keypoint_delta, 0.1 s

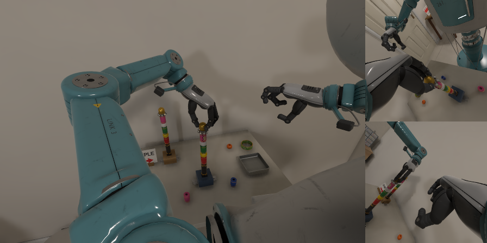R 246 303 489, -47 79 39, -61 -62 50, 30, tips 16 16 107, 16 78 108, 6 43 74. L 36 350 506, -1 100 0, -94 -1 34, 17, tips 14 -31 124, 24 -63 125, 6 -64 125. Base. Camera 635, -5 55 84, 100 9 0

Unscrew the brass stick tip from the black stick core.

R500500500503503498498497502t500500500i500500500m500500500 L500499500515500484488500516t503481494i498508497m500508497 B500500500
